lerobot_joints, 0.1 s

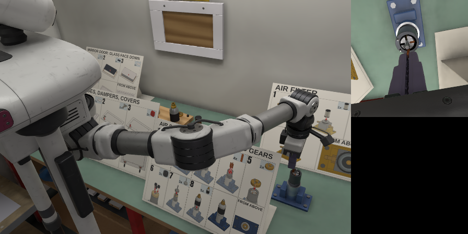R joints 81 101 -100 70 -76 85 67, 670 -458 971, -1 0 -100, -99 -17 1, 2. Torso joints 675. Base. Camera -69 -676 1638, 61 58 -55, 65 -76 -9
{"j1.pos": 81.2, "j2.pos": 101.0, "j3.pos": -99.8, "j4.pos": 69.8, "j5.pos": -76.3, "j6.pos": 85.2, "j7.pos": 67.2, "grip.pos": 1, "t1.pos": 675.3, "forward.pos": 0.0, "left.pos": 0.0, "turn_left.pos": 0.0}

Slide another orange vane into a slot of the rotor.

{"j1.pos": 81.2, "j2.pos": 100.6, "j3.pos": -100.1, "j4.pos": 70.0, "j5.pos": -76.6, "j6.pos": 84.7, "j7.pos": 67.3, "grip.pos": 0, "t1.pos": 675.3, "forward.pos": -0.1, "left.pos": 0.0, "turn_left.pos": 0.0}
